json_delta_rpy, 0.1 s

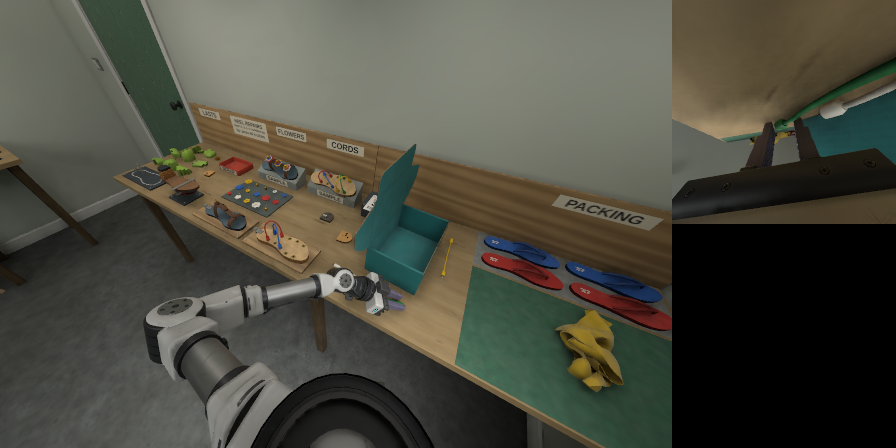R 615 -169 15, 6 -84 -55, 100 7 -1, 27. Base. Camera 252 5 663, 74 5 -67, 6 -100 0

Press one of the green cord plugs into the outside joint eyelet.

{"arm": {"grip": 0.00}}
